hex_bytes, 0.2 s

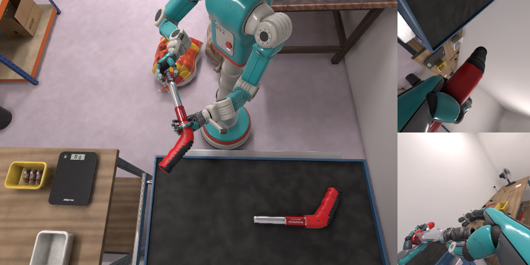R -131 585 395, 30 0 -95, -95 -12 -30, 30, tips 10 11 82, 16 51 82, 4 51 83, -7 27 43, -14 26 39. L -91 558 210, -56 -76 -33, 69 -65 32, 0, tips 9 -28 78, 11 -36 79, 2 -35 79, -8 -38 80, -20 -38 71. Camera 1685, -6 94 33, 100 6 0

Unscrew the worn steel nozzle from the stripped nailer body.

7FE7D37FC8008008008E98008277FA8007E78008007E0800800800800800800800800800800800800800FFF800800800800800800800800800800800800800800800
